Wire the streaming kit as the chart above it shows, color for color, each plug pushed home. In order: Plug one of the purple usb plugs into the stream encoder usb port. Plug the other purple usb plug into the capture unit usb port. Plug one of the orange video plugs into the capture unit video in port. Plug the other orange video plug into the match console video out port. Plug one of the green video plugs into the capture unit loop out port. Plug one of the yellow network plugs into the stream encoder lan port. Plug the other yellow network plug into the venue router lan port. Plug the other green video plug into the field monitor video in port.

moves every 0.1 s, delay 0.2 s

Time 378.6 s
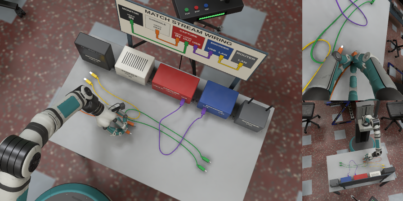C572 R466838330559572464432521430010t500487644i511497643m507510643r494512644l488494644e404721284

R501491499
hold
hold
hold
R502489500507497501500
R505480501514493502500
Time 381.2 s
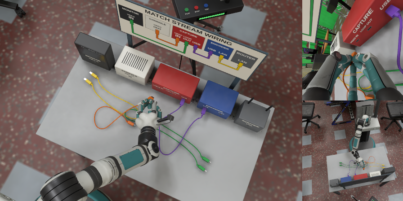C572 R497829357493536593454582465010t500487644i510497643m507510643r494512644l488494644e444731261

R508514511510493500500
R505511509505497499500
R502506505
R501502502
R500499500
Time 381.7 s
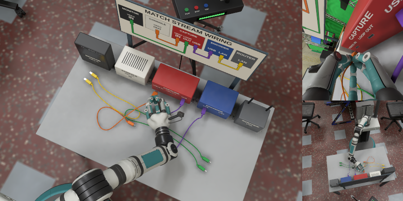C572 R501836363481521596457586472010t500487644i510497643m507510643r494512644l488494644e453750264

hold
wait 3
R498498500
hold
hold
hold
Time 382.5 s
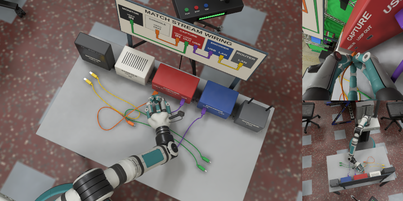C572 R501836363481521596457586473010t500487644i510497643m507510643r494512644l488494644e452749264

R500500502
R502501504501500501500
R502501505
R501500503501500500500
R500499503501500499500
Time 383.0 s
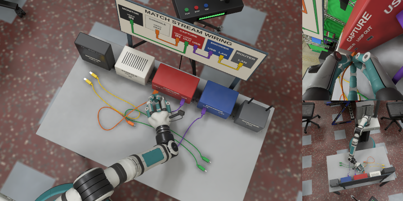C572 R502836364481520596456586473010t500487644i510497643m507510643r494512644l488494644e453752265

R500499502
R500499502
R500500502501500499500
R500500502
hold
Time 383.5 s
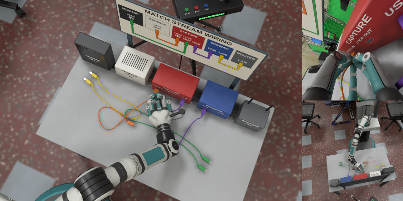C572 R502836366481519596458587475010t500487644i510497643m507510643r494512644l488494644e453753265

Rt500502500i498500500m499498499r501495498l505504498
Rt500501500i500500501m500499500r500496499l504503499
R500499501500501500500i499500500m499498499l504504498
R499498501499507499500t500503499i497501499m497496498r502494497l506504497
R499498500499513497500t500504498i495502497m497495497r503492496l508505496
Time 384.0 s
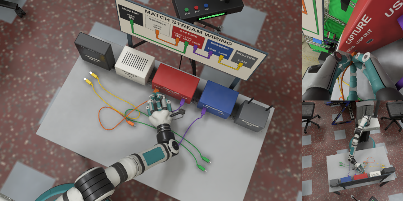C572 R502837366482519596458587475011t500487645i511496644m508511644r493513645l487494645e453753265

R498498499499517496500t500505497i494502497m496494496r504491495l509505495
R499499499498518496500t500503499i498501499m498496498r502493497l506504497
R500499499498518495500t500502499i499500500m499498499r501494498l505503497
R500500500498518495500
R500500500499519496500t500502499i498501499m498497499r502493497l506503497
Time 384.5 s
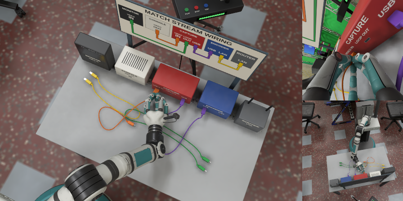C572 R502836365510521597458589484010t500488645i510497643m507510644r493513645l487495645e447742267

R499500501499517496500t500503499i497501498m497496498r503492496l507504497
R500500501499511497500t500504498i496501497m497495497r504491495l508504496
R501499502499505499500t500505498i494502497m496494496r504490495l509505496
Rt500506497i493502496m495493495r505489494l510505495
Ri492502496m495492495r505488494l511506494
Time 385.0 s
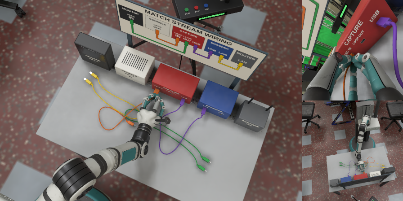C572 R502837364532522592460591492009t500488645i509497643m506509644r494513645l489495644e441737270

R500499499500500500500t500507496i492503495m494492494r506487493l511506493
hold
Ri492503495l511506493
R500499500
hold
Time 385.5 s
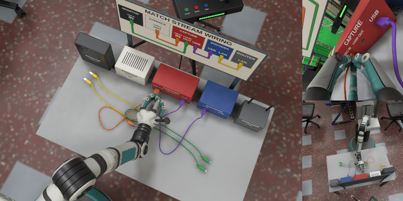C572 R502836364532522592460591492007t500489645i508497643m506509643r495512645l490494645e441736270

Rt500496502i506498503m503504503r496500501l495501502
Ri506498504r495500502
Rr495500502l494502503
Rr496499501
Rr497498500l497502502
hold
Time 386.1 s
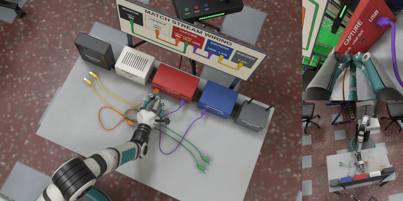C572 R502837364532522592460591492014t500485646i514495646m509512646r491514647l486494646e441736270

Rr499497499
R501499501500501500500
R501500501500503500500r500496499
R501501501500505501500l499502501
R502501501500507501500r501495498l500502500
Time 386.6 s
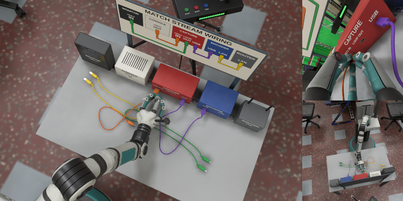C572 R502836363532522592459591492016t500485647i514495647m509512646r490514648l484495647e441736270

R503501502499507501500
R502502502499506501500
R502501503500506501500r500494498l500502500
R501501503500504500500r500494498
Rr499493498
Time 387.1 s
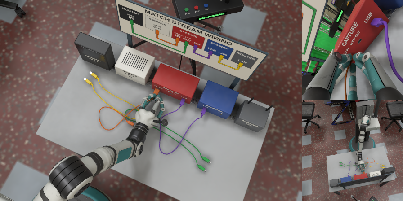C572 R503837363541523588457590496015t500485647i514495647m509512646r492514647l486495646e439736272

R502499502
Rr498493498l498503502
Rl497503502
R501499504r497493497
R501499505l497503502
